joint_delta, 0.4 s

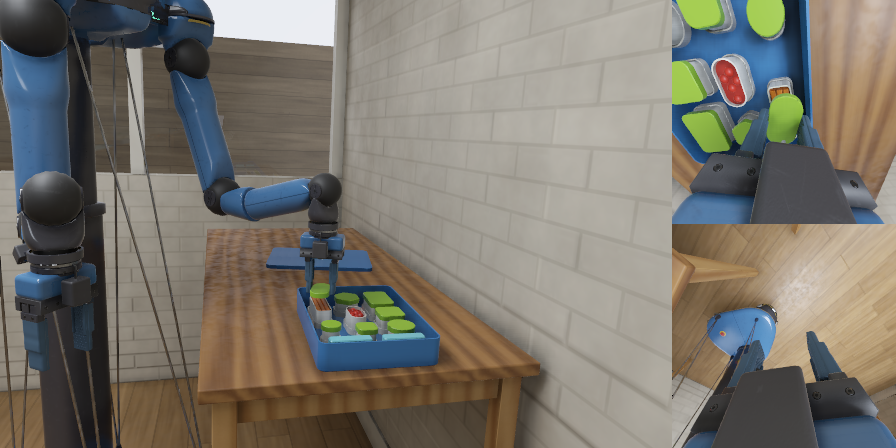R joints 37 -6 119 0 -114 -37, 325 -398 106, 0 0 -100, 0 -100 0, 62. L joints -13 15 90 0 -105 -64, 515 119 86, 0 0 -100, -97 -24 0, 42. Torso joints 788. Base. Camera 931 -890 434, -35 92 -18, 93 36 4

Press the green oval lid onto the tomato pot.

R500500500500500500500 L513614324500563636490 B500500500
